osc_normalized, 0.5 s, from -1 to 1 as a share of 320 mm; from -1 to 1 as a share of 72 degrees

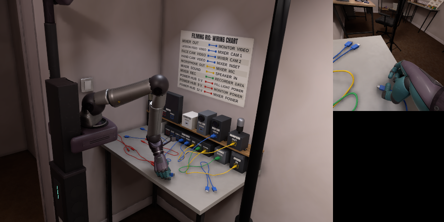R 337 -291 10, 39 -20 -90, -68 -72 -13, 7, tips 18 31 103, 18 62 108, 6 44 74, -10 40 66, -21 39 60. Base. Camera -594 -1186 858, 66 67 -34, 72 -69 5

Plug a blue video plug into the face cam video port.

[-0.009, -0.012, 0.041, -0.030, 0.023, -0.008, 0.71, 0.002, 0.007, -0.004, 0.000, 0.000, 0.000, 0.000, 0.000, 0.000, 0.000, 0.000, 0.000, 0.000, 0.000, 0.000, 0.000, 0.000, 0.000]
